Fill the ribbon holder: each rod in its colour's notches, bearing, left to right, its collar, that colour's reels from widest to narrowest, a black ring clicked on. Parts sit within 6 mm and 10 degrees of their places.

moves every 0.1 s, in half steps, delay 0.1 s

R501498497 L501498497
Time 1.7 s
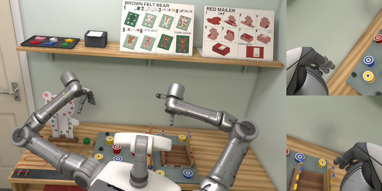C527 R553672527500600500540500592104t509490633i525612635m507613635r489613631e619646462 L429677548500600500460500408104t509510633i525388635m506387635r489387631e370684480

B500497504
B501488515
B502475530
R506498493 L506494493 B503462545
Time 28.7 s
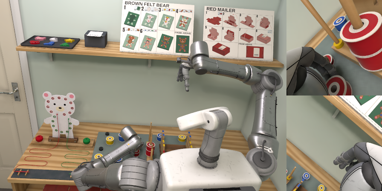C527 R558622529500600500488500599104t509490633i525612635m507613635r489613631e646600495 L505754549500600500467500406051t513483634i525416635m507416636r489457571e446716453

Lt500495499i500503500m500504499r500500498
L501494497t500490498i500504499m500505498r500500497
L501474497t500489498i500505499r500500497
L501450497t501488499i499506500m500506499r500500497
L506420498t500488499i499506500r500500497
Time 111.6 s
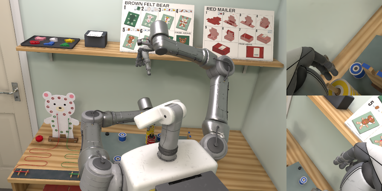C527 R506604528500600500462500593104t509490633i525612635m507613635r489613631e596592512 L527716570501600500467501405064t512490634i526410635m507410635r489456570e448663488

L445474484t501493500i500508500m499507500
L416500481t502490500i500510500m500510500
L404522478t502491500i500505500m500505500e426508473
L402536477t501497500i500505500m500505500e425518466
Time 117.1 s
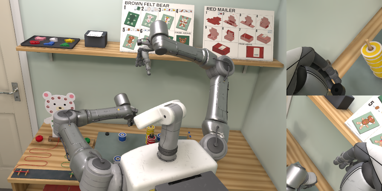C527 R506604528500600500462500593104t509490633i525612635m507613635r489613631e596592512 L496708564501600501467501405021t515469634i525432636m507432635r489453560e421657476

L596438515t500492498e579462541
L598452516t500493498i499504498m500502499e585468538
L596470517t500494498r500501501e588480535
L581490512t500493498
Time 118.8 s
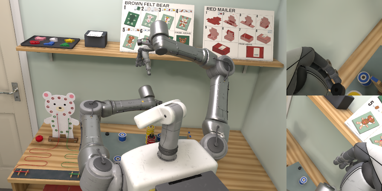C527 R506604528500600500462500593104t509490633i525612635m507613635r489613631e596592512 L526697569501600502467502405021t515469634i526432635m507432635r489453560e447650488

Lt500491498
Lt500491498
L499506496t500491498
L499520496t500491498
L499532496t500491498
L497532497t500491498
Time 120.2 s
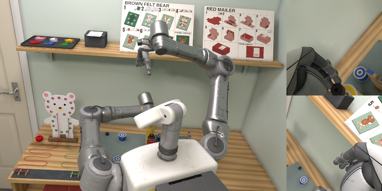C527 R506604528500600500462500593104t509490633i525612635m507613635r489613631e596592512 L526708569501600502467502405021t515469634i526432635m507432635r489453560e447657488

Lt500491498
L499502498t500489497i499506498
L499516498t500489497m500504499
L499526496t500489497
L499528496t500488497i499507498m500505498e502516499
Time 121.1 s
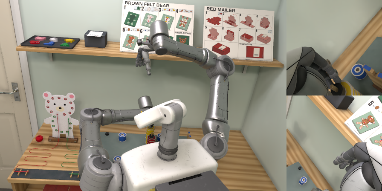C527 R506604528500600500462500593104t509490633i525612635m507613635r489613631e596591512 L526714569501600502467502405022t515470634i525431635m507432635r489453560e447660488

Lt500501500i500499500m500499500
Li500499500m500498500
Lt500503500i500497500m500497500
Lt500502500
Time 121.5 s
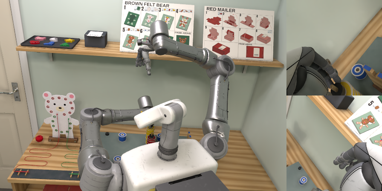C527 R506604528500600500462500593104t509490633i525612635m507613635r489613631e596591512 L526713569501600502467502405025t515471634i525430635m507430635r489453560e447660488

Lm500498500r500501503
Li500499500r500501505
L499492496m500499500r500501506
L499478496r500501506
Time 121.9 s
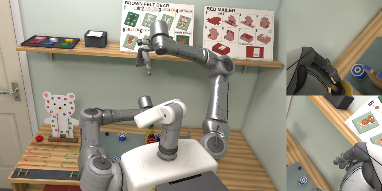C527 R506604528500600500462500593104t509490633i525612635m507613635r489613631e596591512 L526713569501600502467502405029t515472634i526427635m507427635r489454564e447660488

L499474496t501496500i500503500m500503500r500502506
Lt501495500i500504500m500505500
L500494496t501495500i500505500
Lt501496500i500505500m500505500
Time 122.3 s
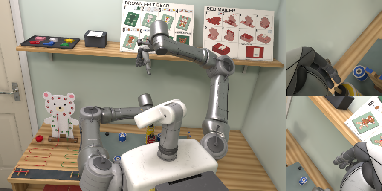C527 R506604528500600500462500593104t509490633i525612635m507613635r489613631e596591512 L526710569501600502467502405022t515468634i526430635m507431635r489456571e447658488

Li500501500m500501500
Lt501489497i499505499m500505498r500500498
Lt500499500i500501500m500501500r500500501
Lt500494498i500504499m500503499r500500499
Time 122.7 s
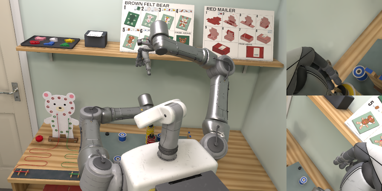C527 R506604528500600500462500593104t509490633i525612635m507613635r489613631e596591512 L526710569501600502467502405010t517461633i525435635m507435634r489456570e447658488

L499504496t499504501i501499500m500499501r500500501
L499516496t500496499i500502499m500502499
L499526498t500490497i499505499m500505498r500500497
L499528498t501486495i498507498m500506498
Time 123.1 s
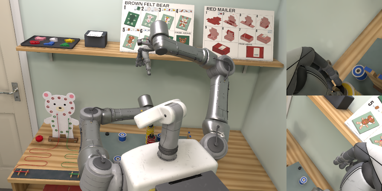C527 R506604528500600500462500593104t509490633i525612635m507613635r489613631e596591512 L526712569501600502467502406008t517460633i526436634m507437633r489456571e447659488

L497532497t500492497i499504499m500502500r500500497
Lt500494498i499503499m500499501r500500497
L496526500t499499500i500501500m500496502r500500497
L497516499t500496500i500503500m500498502r500500497
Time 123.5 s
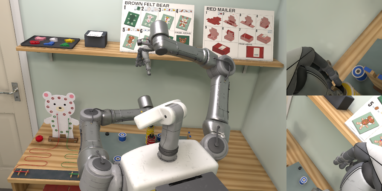C527 R506604527500600500462500593104t509490633i525612635m507613635r489613631e596592512 L526712569501600503467503406005t517459632i525436634m507440632r489456566e447660488

L497508499t499498500i500501500m500496502r500500499
L497500497t498506500i500495500m500491502r500500503
L497496497t497515501i500488500m500485502r500500506e503492503
L499492496t497517501i500486501m500484502r500500506e503486503
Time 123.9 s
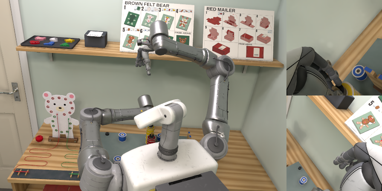C527 R506604528500600500462500593104t509490633i525612635m507613635r489613631e596592512 L526711569501600502467502405011t517461633i525434634m506435633r489456566e447659488

L499488496t498512501i500489501m500487502r500500504e503488503
L499484496i500496500m500493501e503496501
L499486496m500499500e503496501
L499492496e503496501
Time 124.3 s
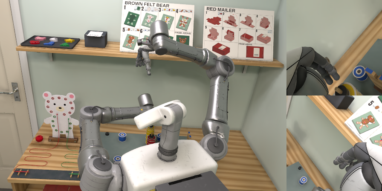C527 R506604528500600500462500593104t509490633i525612635m507613635r489613631e596592512 L526709569501600502467502405040t514477634i525421635m507420635r489456571e447657488

Lm500502500e503500501
hold
hold
L499502496
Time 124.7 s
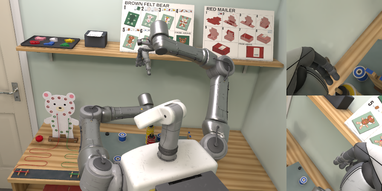C527 R506604528500600500462500593104t509490633i525612635m507613635r489613631e596592512 L526709569501600502467502405039t514477634i525422635m506422635r489456571e447656488

L499504496t500499500m500502500
Lt501495500i500504500m500505500
Lt501492500i500507500m500508500
Lt502490500i500510500m500510500
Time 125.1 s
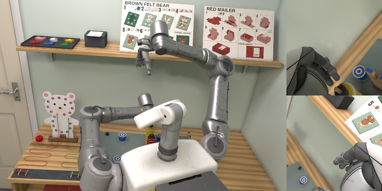C527 R506604528500600500462500593104t509490633i525612635m507613635r489613631e596592512 L526710569501600502467502405034t515474634i525424635m506425635r489456571e447657488

Lt501495500i500509500m500505500
Lt500497500i500504500m500504500
Lt500498500i500503500
Lt500501500i500499500m500501500
Lt500493498i500504499m500504498r500500499
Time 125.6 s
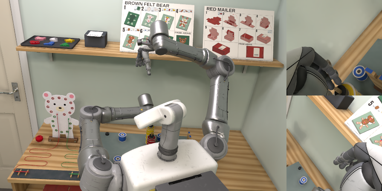C527 R506604528500600500462500593104t509490633i525612635m507613635r489613631e596592512 L526710569501600502467502405017t516466634i525434635m506434635r489456571e447657488

Lt500499500i500501500m500501500r500501500
Lt500498500m500501500r500501500
Lt501489497i499504499m500505498r500500498
L499500498t500501500i500500501m500499500r500499500
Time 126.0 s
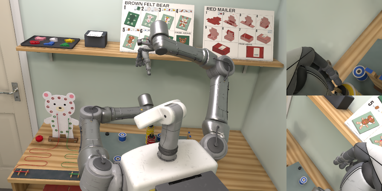C527 R506604528500600500462500593104t509490633i525612635m507613635r489613631e596592512 L526710569501600502467502405012t516464634i525435635m506436635r489457571e447657488

L499508498t499503501i500499501
L499516496
L499522496
L499526496
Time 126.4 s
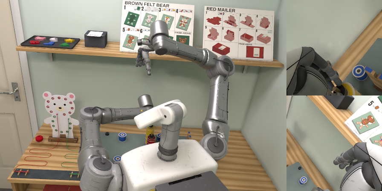C527 R506604528500600500462500593104t509490633i525612635m507613635r489613631e596592512 L526711569501600502467502406012t516464634i525435636m506436634r489456571e447658488

L499532496m501498502
L499540496m501498503
L499540496t500501501i501499500
L499538496i500501500m500496503
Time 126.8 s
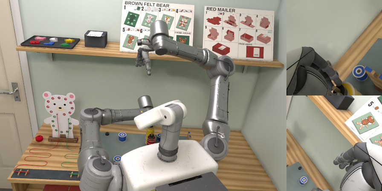C527 R506604527500600500462500593104t509490633i525612635m507613635r489613631e596592512 L526712569501600503467503406012t516464634i525435636m507436633r489456571e447659488

L499528496t500495499i500504499m500499501r500500499
L499516496t500495499r500500498
L499504496t499500499i500500499m500497501
L499496496t498508500i500492500m500491502r500500501
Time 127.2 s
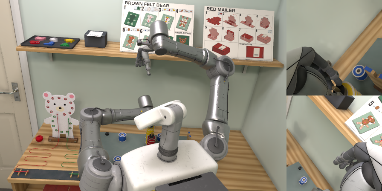C527 R506604528500600500462500593104t509490633i525612635m507613635r489613631e596592512 L526712569501600502467502406011t516463634i526436636m507435633r489456570e447659488

L499490496t498513501i500487500m500487502
L500486496t498513501i500488500m500488502
L500484494m500493501
L499486496i500498500m500498500
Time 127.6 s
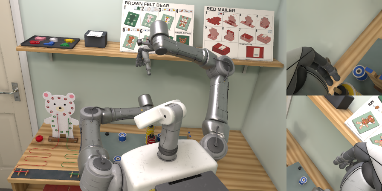C527 R506604528500600500462500593104t509490633i525612635m507613635r489613631e596592512 L526710569501600502467502405037t514475634i526423635m507422635r489456571e447658488

hold
L499496498m500501500
hold
hold
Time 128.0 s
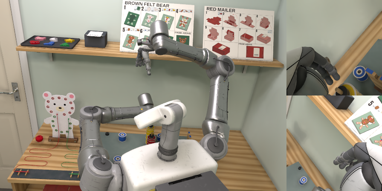C527 R506604528500600500462500593104t509490633i525612635m507613635r489613631e596592512 L526709569501600502467502405039t514477634i526422635m507422635r489456571e447657488

L499470496
L493450498499498496500t500502500i500498500m500498500
L464468507497496486500t499505500i500495500m500494500
L430510518494492479500t499508500i500492500m500491500e449520483
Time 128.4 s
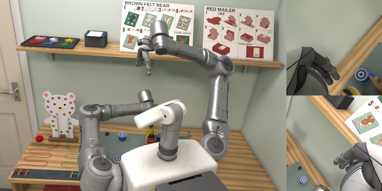C527 R506604528500600500462500593104t509490633i525612635m507613635r489613631e596592512 L526703569503600501468502405041t514478634i526421635m507421635r489456571e447655488

L405544527493490475500t498510500i500490500m500490500
L398560530493492477500
L400570529495492474500
L404568528495490474500
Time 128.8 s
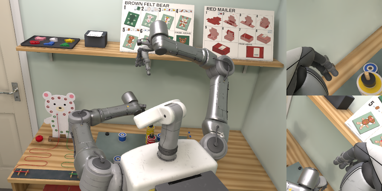C527 R505604528500600500462500593104t509490633i525612635m507613635r489613631e596592512 L508712575519598497474502404062t512488634i526410635m507410635r489456571e435661484

L404568528495490474500
L404568528494492479500
L405572527494492479500
L415572524496492478500
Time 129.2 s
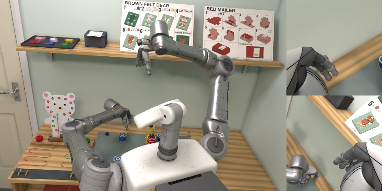C527 R506604528500600500462500593104t509490633i525612635m507613635r489613631e596592512 L489727581536593494480501402063t512489634i526410635m507410635r489456571e429673479

L444566515496492482500
L474552505498494490500
L497528499500498496500
hold
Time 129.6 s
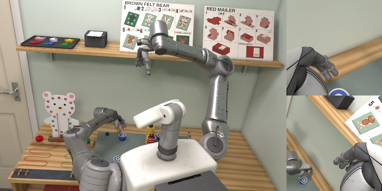C527 R505604528500600500462500593104t509490633i525612635m507613635r489613631e596592512 L479739585547588493484500401063t512489634i526410635m507410635r489456571e431682478

hold
hold
L500498496
hold
L500506496
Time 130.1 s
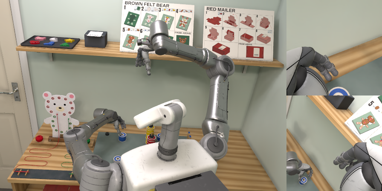C527 R506604528500600500462500593104t509490633i525612635m507613635r489613631e596592512 L479740585547588493484501401063t512489634i526410635m507410635r489456571e431683478

L501518497
L503532497
L503538497
L503538497e526512507
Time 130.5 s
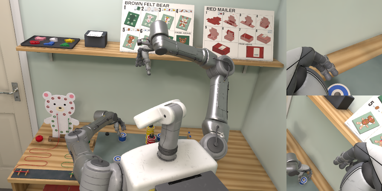C527 R506604528500600500462500593104t509490633i525612635m507613635r489613631e596592512 L480745585547588493484501401063t512489634i526410635m507410635r489456571e433685478

L501530497
L500520496t501495500i500504500m500503500
L500512496t501494500i500507500m500507500
Lt501494500i500505500m500510500
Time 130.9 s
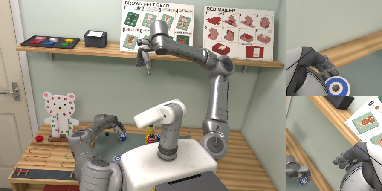C527 R506604528500600500462500593104t509490633i525612635m507613635r489613631e596592512 L480751585547588493484501401059t513486634i526412635m507411635r489456571e436687478

L500498496t501496500i500505500m500505500
Lt500501500i500501500m500501500
Lt500496499i499502500m500501499
Lt500491499i499503500m500504499r500500497
Lt501488499i499505500m500505499
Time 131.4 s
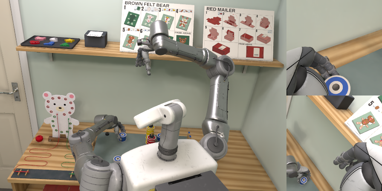C527 R506604528500600500462500593104t509490633i525612635m507613635r489613631e596592512 L480751585547588493484501401051t513484634i526417635m507417635r489456571e436688478

Lt500490499r500500497
Lt500488499i500507499m500508499r500500497
L502496495t500488499r500500497
Lt500488499r500500497
